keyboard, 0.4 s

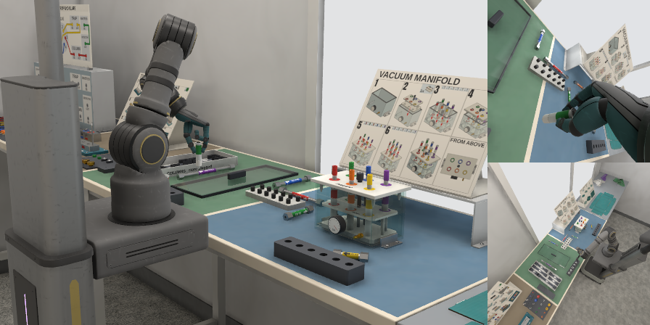R -124 384 1776, 8 97 -23, 99 -5 15, 4, tips 13 27 104, 13 50 105, 6 37 53. Base. Camera 553, 0 23 97, 100 0 0

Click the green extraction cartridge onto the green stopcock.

> d106 r29 s42 x4
